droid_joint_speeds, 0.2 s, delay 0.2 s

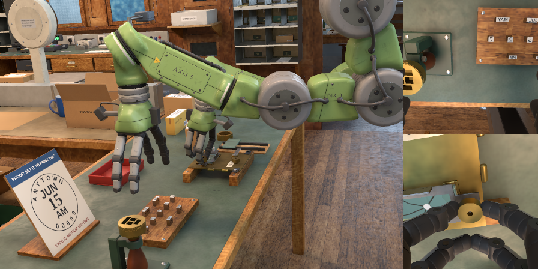R joints -12 -14 55 72 132 126 62, 519 -125 64, 21 -3 -98, 11 99 0, 18, tips 19 -17 146, 18 17 146, -18 5 142, -18 -6 142. L joints 12 -16 92 42 75 -164 152, 482 285 185, 0 0 -100, 0 -100 0, 126, tips 18 74 147, 18 -74 147, -18 -74 147, -18 74 147. Torso joints 806. Base. Camera 54 1066 535, 34 -89 -30, -94 -33 -7

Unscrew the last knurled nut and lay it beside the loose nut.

[0.19, 0.03, 0.25, -0.40, 0.35, 0.19, -2.41, 0.98, -0.001, -0.013, 0.006, 0.000, 0.013, 0.013, 0.000, 0.016, 0.008, 0.000, -0.013, 0.008, 0.00, 0.00, 0.00, 0.00, 0.00, 0.00, 0.00, 0.00, 0.000, 0.000, 0.000, 0.000, 0.000, 0.000, 0.000, 0.000, 0.000, 0.000, 0.000, 0.000, 0.000, 0.000, 0.000, 0.00]
